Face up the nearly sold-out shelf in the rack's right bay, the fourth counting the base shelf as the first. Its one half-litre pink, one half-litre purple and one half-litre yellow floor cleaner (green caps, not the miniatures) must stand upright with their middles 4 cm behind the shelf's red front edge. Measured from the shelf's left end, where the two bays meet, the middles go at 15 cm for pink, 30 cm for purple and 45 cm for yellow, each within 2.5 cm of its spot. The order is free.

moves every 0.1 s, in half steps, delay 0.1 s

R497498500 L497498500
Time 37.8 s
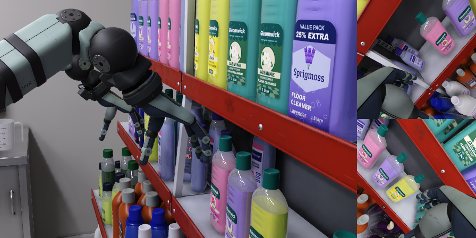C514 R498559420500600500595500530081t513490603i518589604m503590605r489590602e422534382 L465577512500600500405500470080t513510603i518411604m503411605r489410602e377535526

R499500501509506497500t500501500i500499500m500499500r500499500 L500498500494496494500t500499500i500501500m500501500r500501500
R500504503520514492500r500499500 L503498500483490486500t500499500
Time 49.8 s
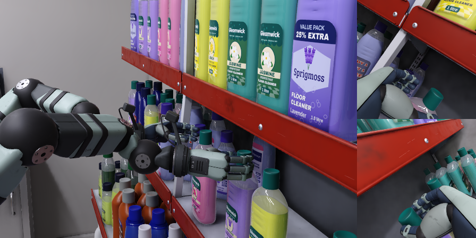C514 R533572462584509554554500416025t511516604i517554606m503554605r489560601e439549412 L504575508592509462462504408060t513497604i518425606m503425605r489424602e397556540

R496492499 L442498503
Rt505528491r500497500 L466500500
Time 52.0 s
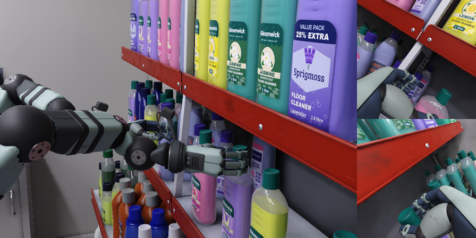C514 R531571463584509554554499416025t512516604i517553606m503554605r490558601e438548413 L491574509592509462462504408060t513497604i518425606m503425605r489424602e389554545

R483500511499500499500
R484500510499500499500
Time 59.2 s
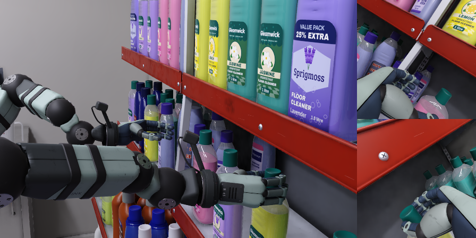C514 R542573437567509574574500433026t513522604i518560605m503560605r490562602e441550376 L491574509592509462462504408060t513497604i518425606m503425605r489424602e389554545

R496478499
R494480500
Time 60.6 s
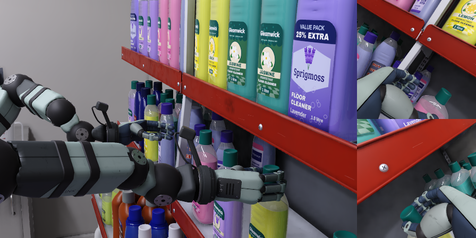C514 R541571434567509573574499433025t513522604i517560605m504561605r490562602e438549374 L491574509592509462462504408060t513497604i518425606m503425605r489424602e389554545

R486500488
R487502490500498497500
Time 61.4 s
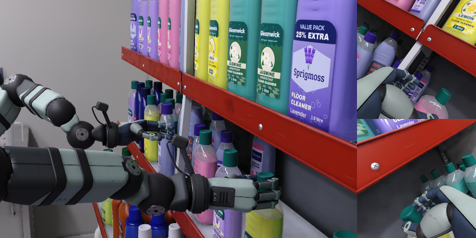C514 R538573432567509574574496433025t513522604i517560605m504561605r489562602e437549370 L491574509592509462462504408060t513497604i518425606m503425605r489424602e389554545

hold
R497498500
Rt504523491m500493497r500498500
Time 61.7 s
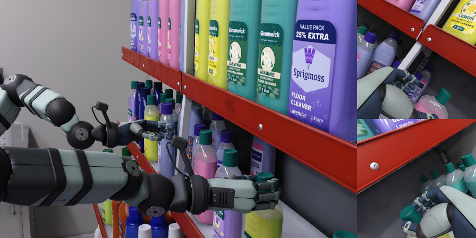C514 R538574432567509574574496433025t513523604i517561605m504561605r489562602e437549370 L491574509592509462462504408060t513497604i518425606m503425605r489424602e389554545

R497500500t502512497i500492498m500496499r500499500
Rt499500500i500501500m500500501r500501500
Rt499500500m500501500
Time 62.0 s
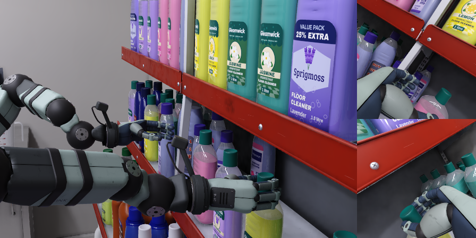C514 R538574432567509574574496433026t514522604i517561605m504561605r490561602e437549370 L491574509592509462462504408060t513497604i518425606m503425605r489424602e389554545

Rt500500499i500501500m500501500
R497500500t500500499m500501500r500502500
Rt500499500i500501500m500502500r500502500
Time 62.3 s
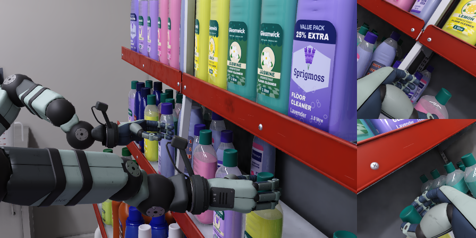C514 R538574432567509574574496433030t513520604i517563605m504562605r490563602e437549370 L491574509592509462462504408060t513497604i518425606m503425605r489424602e389554545

Rt500495500i500505500m500505500r500506500
Rt500492501i500506500m500506500r499508500
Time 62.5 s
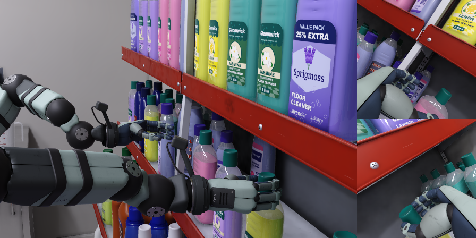C514 R538574432567509574574496433031t513520604i517563605m504563605r490564602e437549370 L491574509592509462462504408060t513497604i518425606m503425605r489424602e389554545

Ri500504500m500503500r500506500
Rt499497501i500499500m500499500r499500500
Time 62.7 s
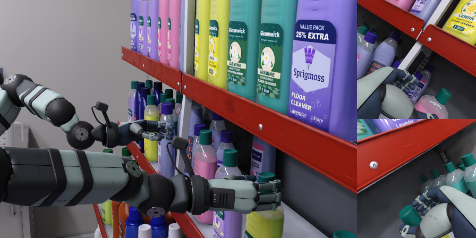C514 R538574432567509574574496433040t513515604i518568606m503567605r489570602e437549370 L491574509592509462462504408060t513497604i518425606m503425605r489424602e389555545

R490498493t499496500i500501500m500502500r500501500
R479498484t499493500i500505500m500506500r500505500
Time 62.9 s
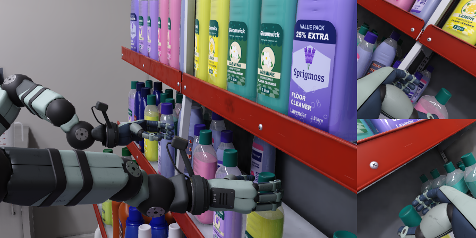C514 R537574431567509574574496433042t513512605i517567606m503567605r489570602e437549370 L491574509592509462462504408060t513497604i518425606m503425605r489424602e389554545

R458498465t500491500i500509500m500509500r500508500
R434496447r500506500
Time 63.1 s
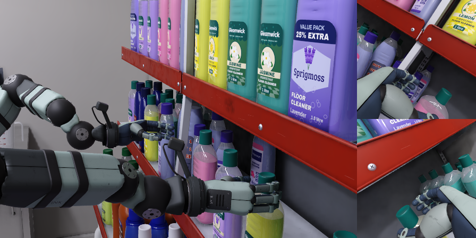C514 R534574428567509574574496433052t512507605i518572606m503572605r489575602e434549366 L491574509592509462462504408060t513497604i518425606m503425605r489424602e389554545

R422496442i500503500r500502500
R426496447t500498500r500499500
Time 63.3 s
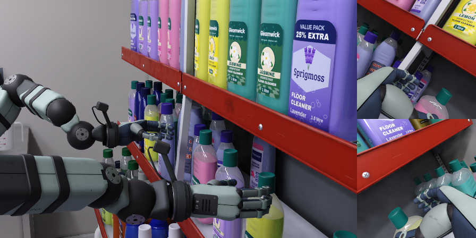C514 R528574424567509574574496433058t513504605i518575606m503575605r489577602e432549362 L491574509592509462462504408060t513497604i518425606m503425605r489424602e389554545

R444498462
R464500477e481520460
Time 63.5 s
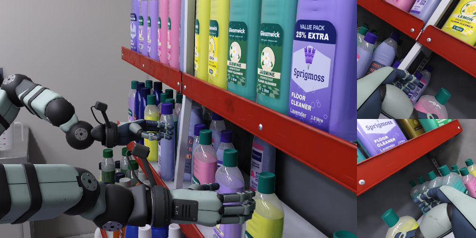C514 R521573418567509574574496433060t513503605i518575606m503576605r489576602e426550354 L491574509592509462462504408060t513497604i518425606m503425605r489424602e389554545

R480500491
hold
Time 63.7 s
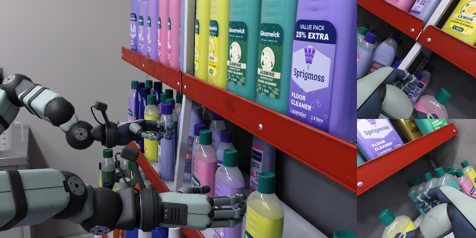C514 R518574416567509574574496433060t512503605i518575606m503576605r489576602e423552350 L491574509592509462462504408060t513497604i518425606m503425605r489424602e389555545

hold
hold
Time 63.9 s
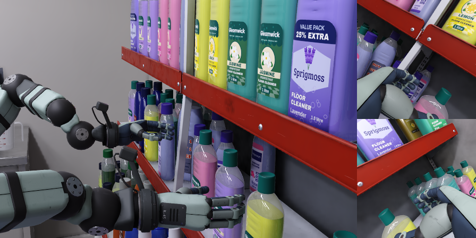C514 R518574416567509574574496433060t512503605i518575606m503576605r489576602e423552348 L491574509592509462462504408060t513497604i518425606m503425605r489424602e389554545

hold
hold
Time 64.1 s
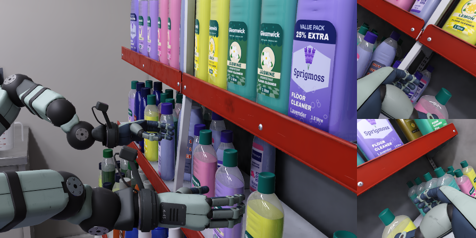C514 R518574416567509574574496433060t512503605i518575606m503576605r489576602e423552348 L491574509592509462462504408060t513497604i518425606m503425605r489424602e389554545

hold
hold
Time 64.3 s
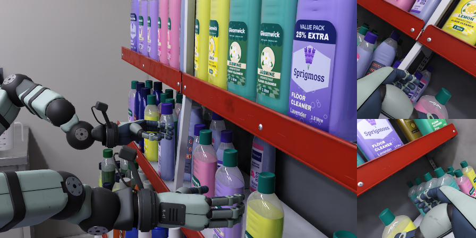C514 R518574416567509574574496433060t512503605i518575606m503576605r489576602e423552348 L491574509592509462462504408060t513497604i518425606m503425605r489424602e389554545

hold
hold
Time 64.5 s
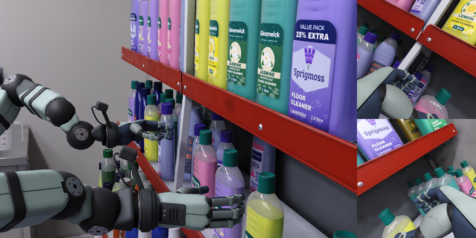C514 R518574416567509574574496433060t512503605i518575606m503576605r489576602e423552348 L491574509592509462462504408060t513497604i518425606m503425605r489424602e389554545

hold
hold
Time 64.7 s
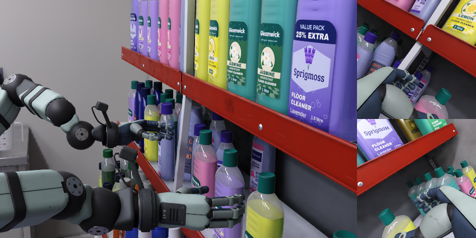C514 R518574416567509574574496433060t512503605i518575606m503576605r489576602e423552348 L491574509592509462462504408060t513497604i518425606m503425605r489424602e389554545

hold
hold
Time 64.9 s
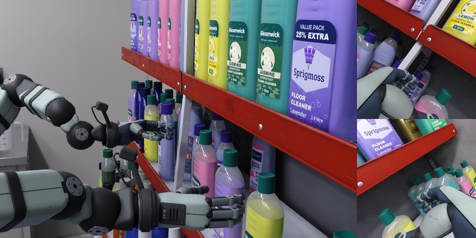C514 R518574416567509574574496433060t512503605i518575606m503576605r489576602e423552348 L491574509592509462462504408060t513497604i518425606m503425605r489424602e389554545

done
